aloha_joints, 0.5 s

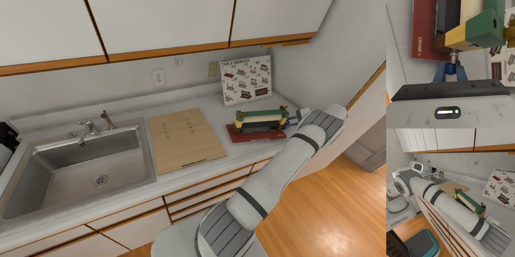R joints 74 63 50 46 80 0, 407 -634 60, 65 30 -70, 75 -8 66, 23. Torso joints 540. Base. Camera 0 119 649, 67 -27 -69, -38 -93 0
[1.290, 1.107, 0.874, 0.803, 1.390, -0.002, 0.21, 0.540, 0.000, 0.000, 0.000]

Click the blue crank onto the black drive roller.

[1.286, 1.008, 1.018, 0.790, 1.231, 0.075, 0.00, 0.540, 0.000, 0.000, 0.000]
